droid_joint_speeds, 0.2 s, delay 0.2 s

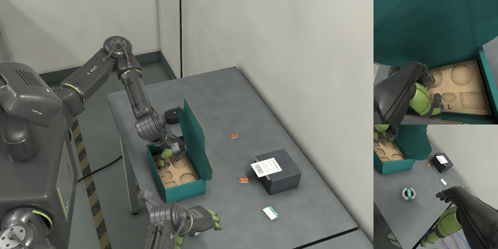R joints 99 49 -98 125 69 -56 43, 425 -85 136, 0 1 -100, 76 65 1, 96, tips 15 -12 123, 21 106 124, 4 106 125, -13 107 122, -28 104 102. L joints 105 58 -121 133 57 -84 120, 381 255 53, -11 -10 -99, -75 -64 15, 16, tips 17 -25 107, 17 -69 108, 6 -43 74, -10 -40 65, -21 -39 59. Torso joints 363. Base. Camera 358 -778 1165, 5 74 -67, 100 -8 0

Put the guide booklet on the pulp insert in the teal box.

[0.00, 0.00, 0.00, 0.00, 0.00, 0.00, 0.00, 0.00, 0.000, 0.000, 0.000, 0.000, 0.000, 0.000, 0.000, 0.000, 0.000, 0.000, 0.000, 0.000, 0.000, 0.000, 0.000, 0.36, 0.61, 0.09, 0.32, 0.13, 0.05, -0.97, 0.83, 0.000, 0.000, 0.000, 0.000, 0.000, 0.000, 0.000, 0.000, 0.000, 0.000, 0.000, 0.000, 0.000, 0.000, 0.000, 0.000, 0.000, 0.000, 0.00]
